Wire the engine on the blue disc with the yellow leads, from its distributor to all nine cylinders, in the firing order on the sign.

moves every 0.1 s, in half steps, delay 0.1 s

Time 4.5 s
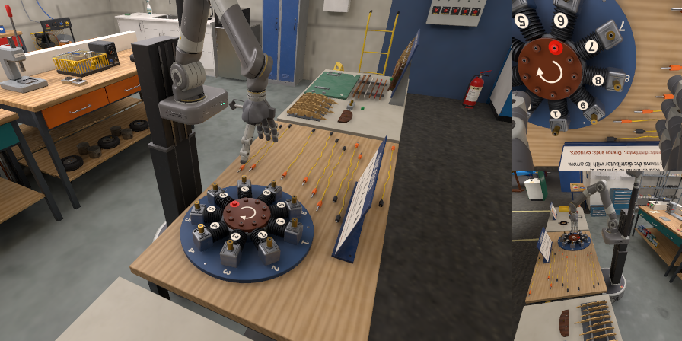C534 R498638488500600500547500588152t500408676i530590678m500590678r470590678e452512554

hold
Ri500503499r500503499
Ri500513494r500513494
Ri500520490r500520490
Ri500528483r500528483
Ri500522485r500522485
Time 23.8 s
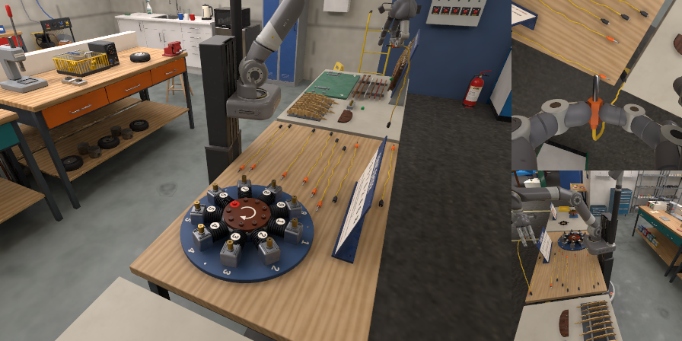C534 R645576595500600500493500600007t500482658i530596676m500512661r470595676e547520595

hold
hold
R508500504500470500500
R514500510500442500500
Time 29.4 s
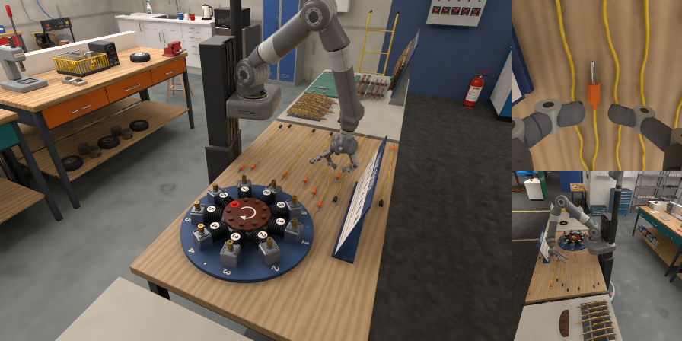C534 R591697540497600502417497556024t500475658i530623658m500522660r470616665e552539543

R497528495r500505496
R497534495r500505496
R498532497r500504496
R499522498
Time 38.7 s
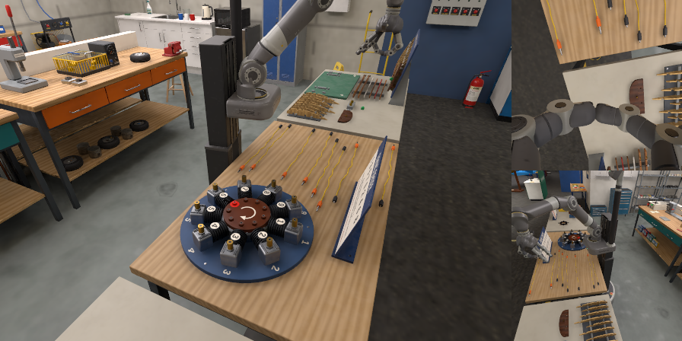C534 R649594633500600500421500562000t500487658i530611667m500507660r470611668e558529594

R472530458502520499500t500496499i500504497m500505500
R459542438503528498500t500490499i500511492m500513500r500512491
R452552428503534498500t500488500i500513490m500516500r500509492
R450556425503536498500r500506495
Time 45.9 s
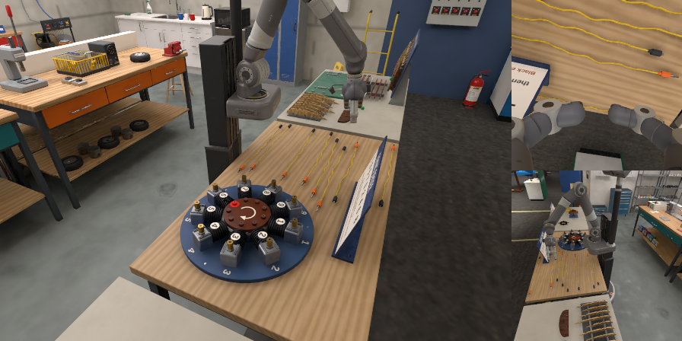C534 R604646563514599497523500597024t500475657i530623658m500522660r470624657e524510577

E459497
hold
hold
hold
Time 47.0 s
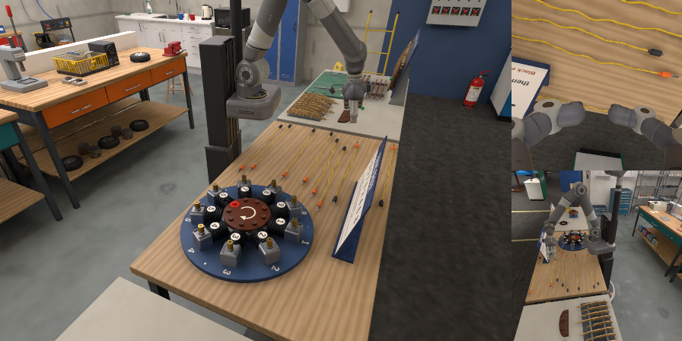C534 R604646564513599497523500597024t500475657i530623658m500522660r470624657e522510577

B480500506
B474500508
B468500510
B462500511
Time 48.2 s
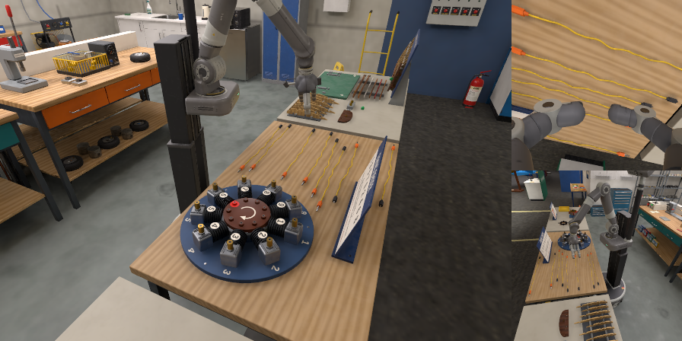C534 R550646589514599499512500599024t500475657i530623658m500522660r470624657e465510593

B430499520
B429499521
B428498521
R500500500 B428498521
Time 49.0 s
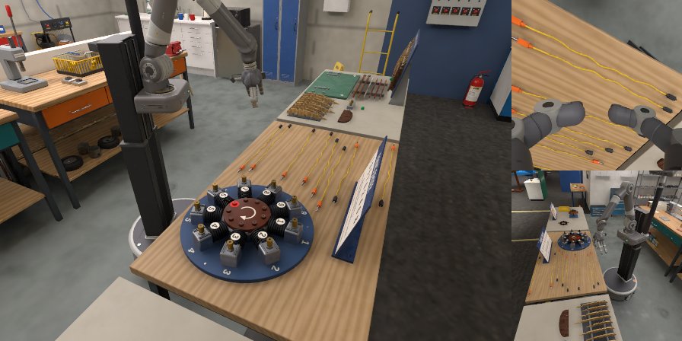C534 R489646609514599500499500600024t500475657i530623658m500522660r470624657e403510602

B438499518
B442499517
B446499515
B451499513
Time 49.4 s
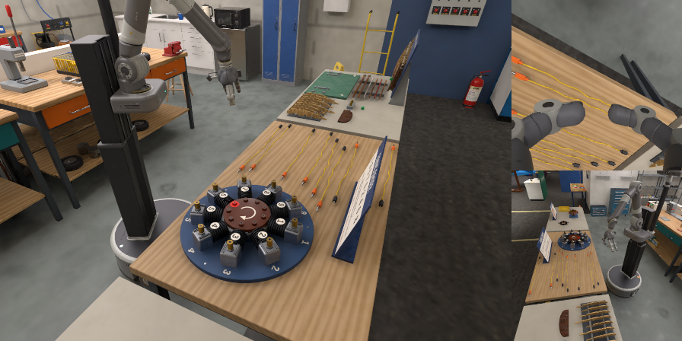C534 R461646615514599501494500600024t500475657i530623658m500522660r470624657e377510604

B456499512
B460499511
B466499509
B472500507
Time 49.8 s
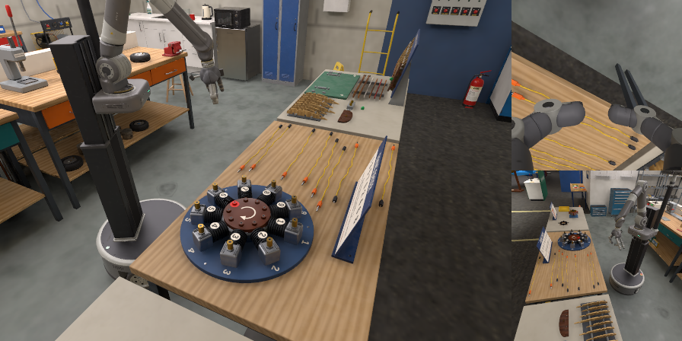C534 R442646619514599502490500599024t500475657i530623658m500522660r470624657e360510604

B479500504
B485500504
B491500504
hold
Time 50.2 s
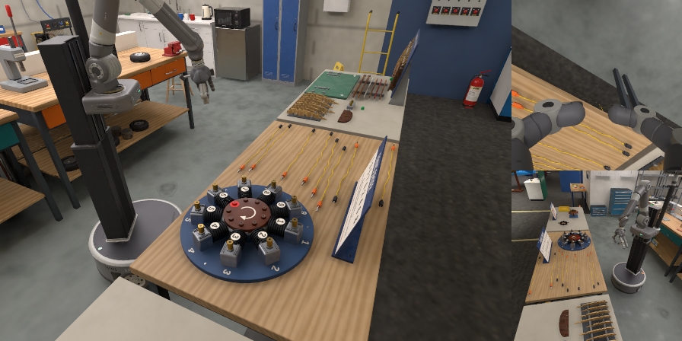C534 R433646619514599502489500599024t500475657i530623658m500522660r470624657e352510604

hold
hold
hold
hold
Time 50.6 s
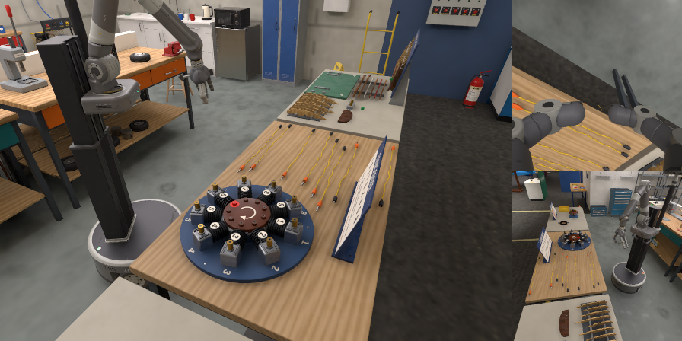C534 R433646620514599502488500599024t500475657i530623658m500522660r470624657e352510604

hold
R500504500
R500510500e500510500
R500518500e498520500
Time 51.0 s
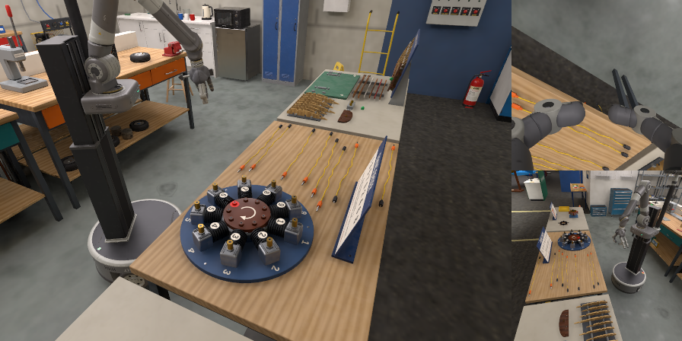C534 R433647620514599502488500599024t500475657i530623658m500522660r470624657e353511604

R500524500e498526500
R500528500e498530500
R500534500e498536500
R500540500e500540500
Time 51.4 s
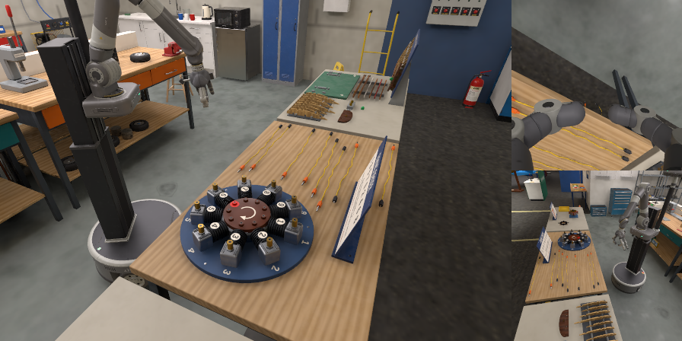C534 R433653620514599502488500599024t500475657i530623658m500522660r470624657e353518604

R500546500e504542500
R500552500e508544501
R500548500e504542500
R500542500e502540500
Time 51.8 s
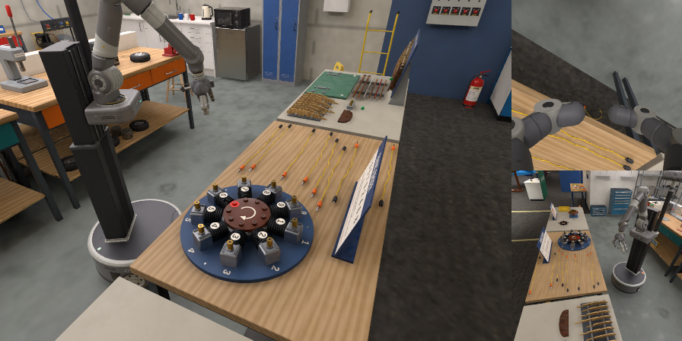C534 R433663620514599502488500599024t500475657i530623658m500522660r470624657e354527604

R500538500e500538500
R500536500e498538500
R500538500e498540500
R500540500e498540500
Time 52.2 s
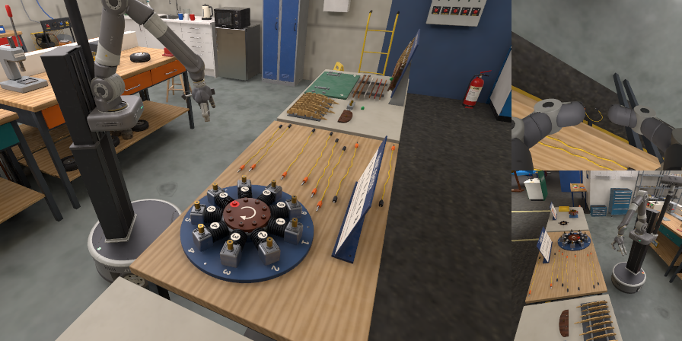C534 R433672620514599502488500599024t500475657i530623658m500522660r470624657e354536604

R500542500e500540500
R500540500e498540500
R498540500e498540500
R498538498e498540500
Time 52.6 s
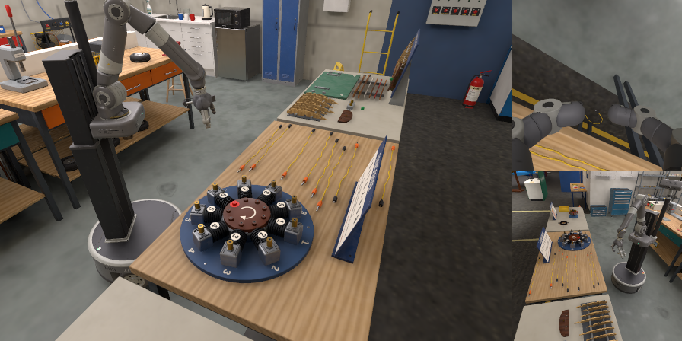C534 R433681620514599502488500599024t500475657i530623658m500522660r470624657e354545604

R500542498e500540500
R500542500e500542500
R500542502e500542500
R500540500e500540500
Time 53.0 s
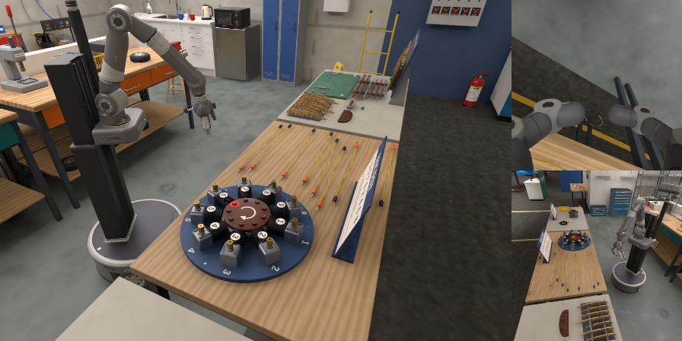C534 R433691620514599502488500599024t500475657i530623658m500522660r470624657e354554604

R500540500e500540500
R500538500e498540500
R500538500e498540500
R500542500e502540500
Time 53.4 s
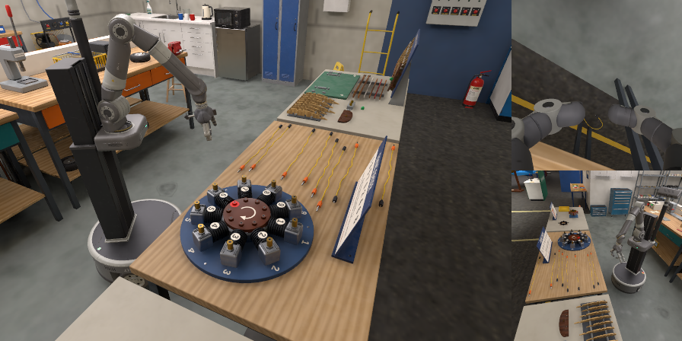C534 R433699620514599502488500599024t500475657i530623658m500522660r470624657e354563604

R500542500e502540500
R500538500e500540500
R500536500e498538500
R500536500e498538500
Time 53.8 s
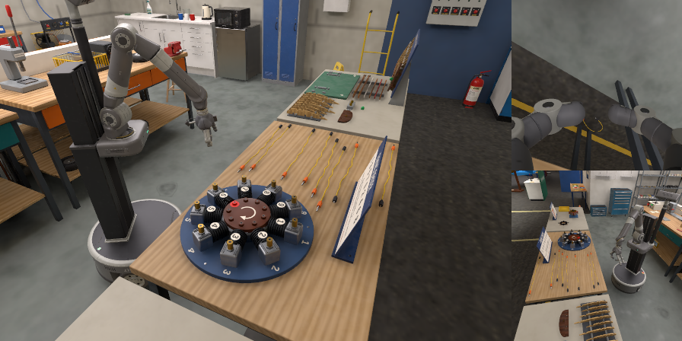C534 R433708620514599502488500599024t500475657i530623658m500522660r470624657e354572604

R500540500e500540500
R500540498e500540500
R500540498e500540500
R500540500e500540500
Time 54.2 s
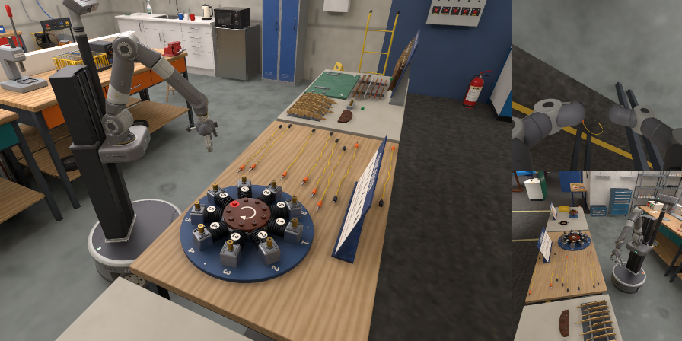C534 R433717620514599502488500599024t500475657i530623658m500522660r470624657e354581604

R500540502e500540500
R500538500e498540500
R500540500e500540500
R500542500e500540500
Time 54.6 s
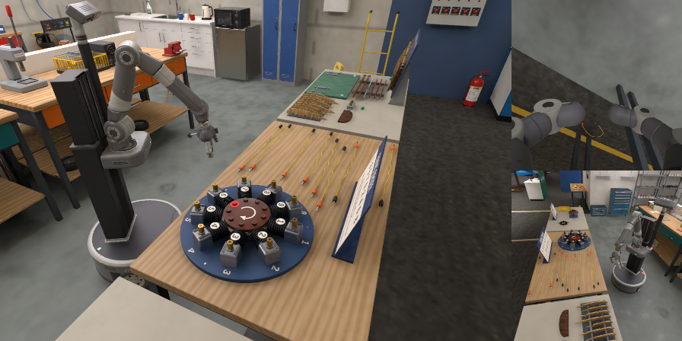C534 R433726620514599502488500599024t500475657i530623658m500522660r470624657e354590604

R500540500e500540500
R500536500e498538500
R500536500e498538500
R500540500e500540500
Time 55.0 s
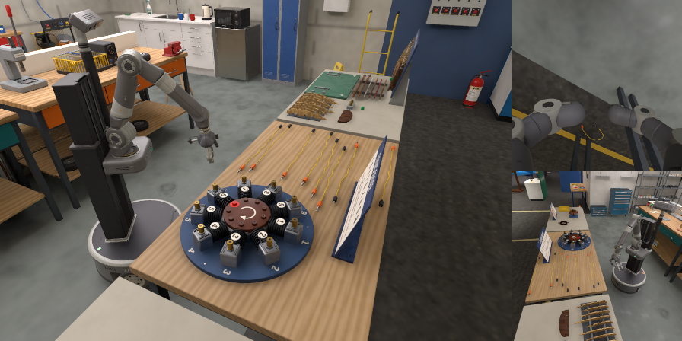C534 R433735620514599502488500599024t500475657i530623658m500522660r470624657e354599604

R500540500e500540500
R500536500e496538500
R500528500e492538501
R500522500e492530501
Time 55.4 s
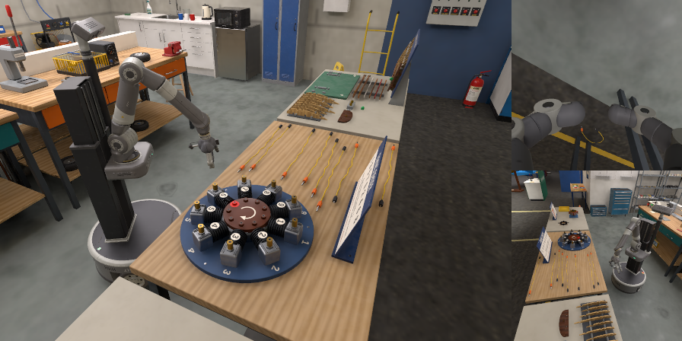C534 R433743620514599502488500599024t500475657i530623658m500522660r470624657e353607604

R500516500e498518500
R500510498e502508498
hold
hold
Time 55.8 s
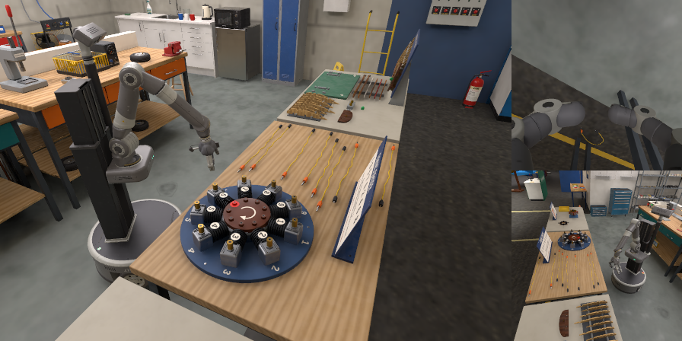C534 R433746620514599502488500599024t500475657i530623658m500522660r470624657e352610604

hold
R500504502
R500508500e500508500
R500514500e498516500
R500520500e498522500
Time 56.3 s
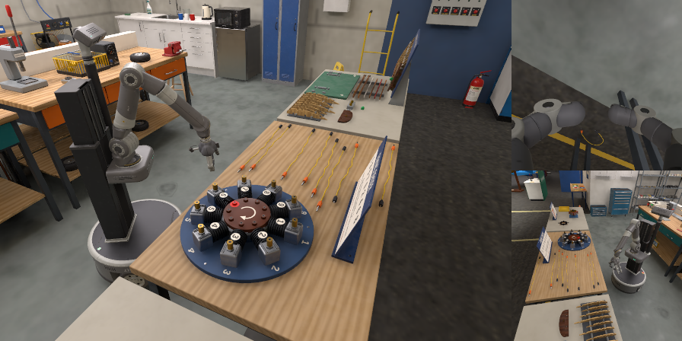C534 R433747620514599502488500599024t500475657i530623658m500522660r470624657e353612604

R500526500e500526500
R500532500e500532500
R500538500e500538500
R500544500e502542500
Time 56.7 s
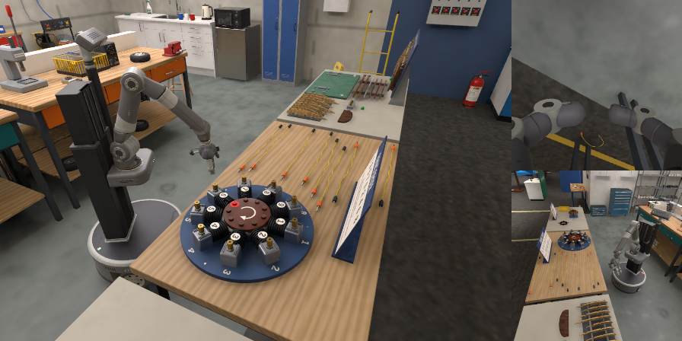C534 R433754620514599502488500599024t500475657i530623658m500522660r470624657e353619604

R500548500e506542501
R500548500e506542501
R500546500e504542500
R500542500e500540500
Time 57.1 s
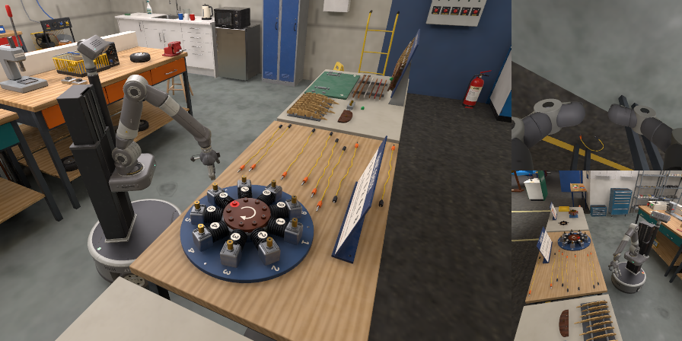C534 R433764620514599502488500599024t500475657i530623658m500522660r470624657e354628604

R500538500e498540500
R500538500e498540500
R500540500e500540500
R500542500e500540500
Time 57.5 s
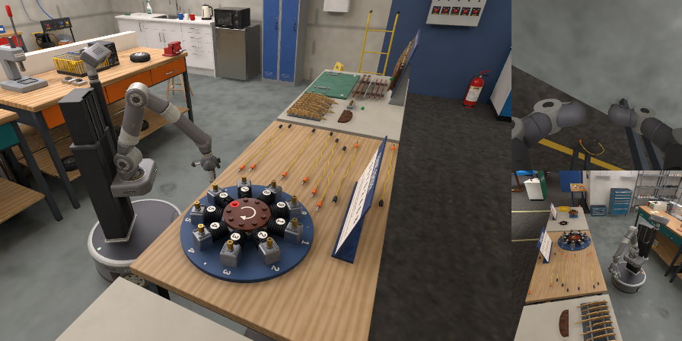C534 R433773620514599502488500599024t500475657i530623658m500522660r470624657e354637604

R500542500e500540500
R500540500e500540500
R500538500e498540500
R500540500e498540500
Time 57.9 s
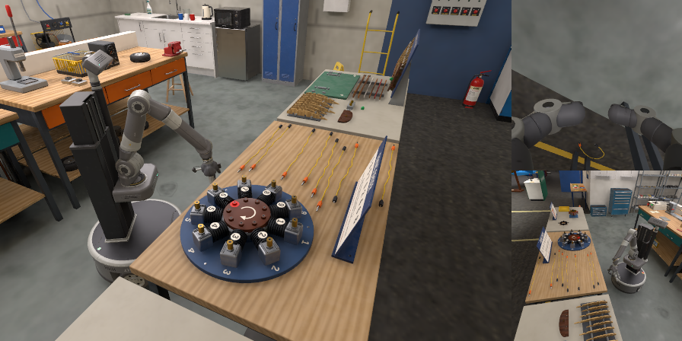C534 R433782620514599502488500599024t500475657i530623658m500522660r470624657e354646604

R500540500e500540500
R498540500e500540500
R500538500e498540500
R500542498e500542500
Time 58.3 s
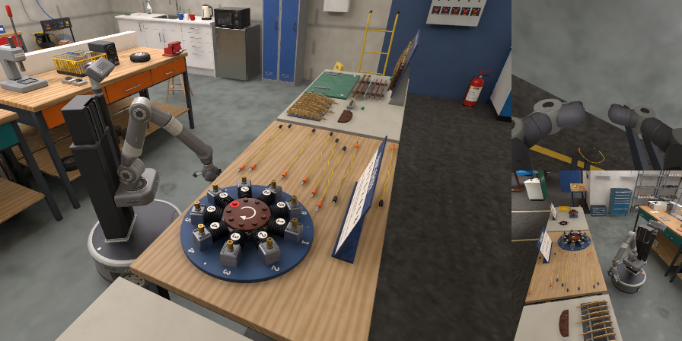C534 R433791620514599502488500599024t500475657i530623658m500522660r470624657e354655604

R500542498e500542500
R500542500e500542500
R500540502e500542500
R500540500e498540500
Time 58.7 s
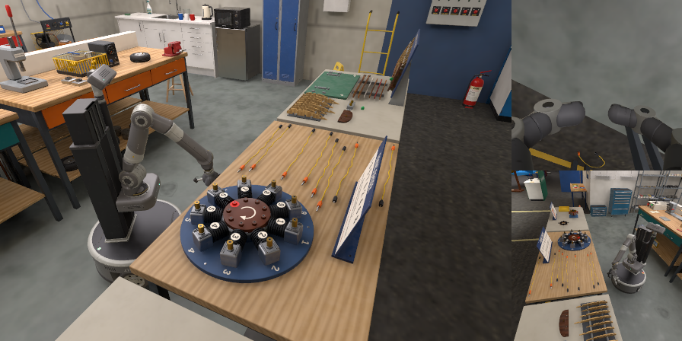C534 R433801620514599502488500599024t500475657i530623658m500522660r470624657e354665604

R500542500e500540500
R500540500e500540500
R500542500e500540500
R500540500e500540500
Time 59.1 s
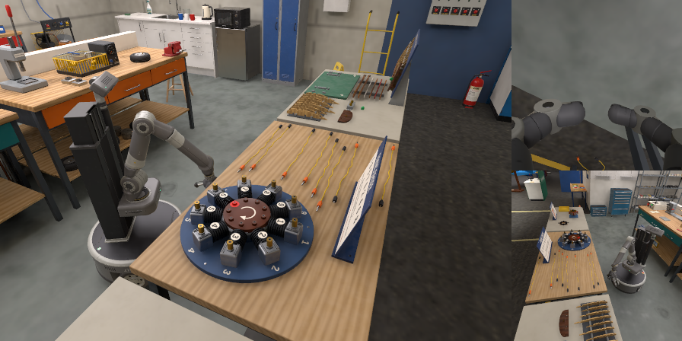C534 R433810620514599502488500599024t500475657i530623658m500522660r470624657e354674604

R500540500e500540500
R500538500e498540500
R500542500e500542500
R500542500e500542500
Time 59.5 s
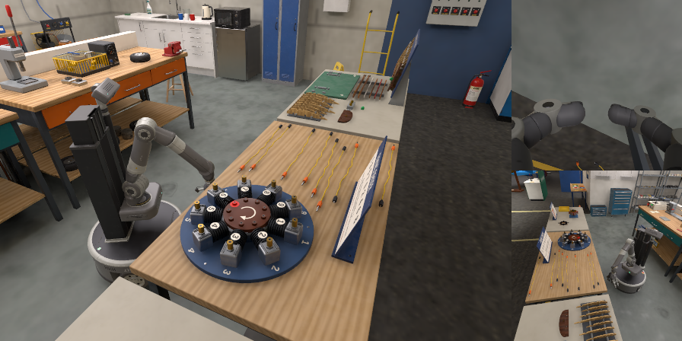C534 R433819620514599502488500599024t500475657i530623658m500522660r470624657e354683604

R500540500e498540500
R500540500e500540500
R500538500e500540500
R500538500e498540500
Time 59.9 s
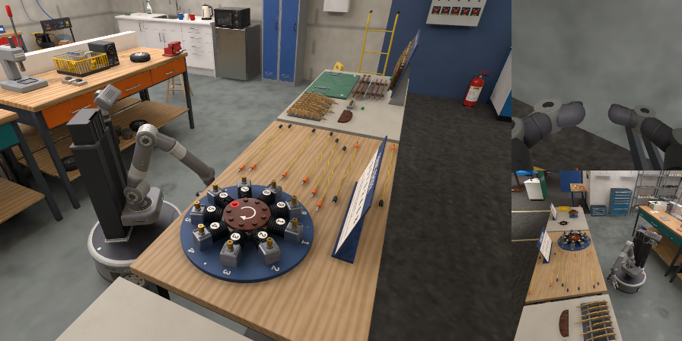C534 R433828620514599502488500599024t500475657i530623658m500522660r470624657e354692604

R500542500e500542500
R500542500e500542500
R500542500e500540500
R500540500e500540500
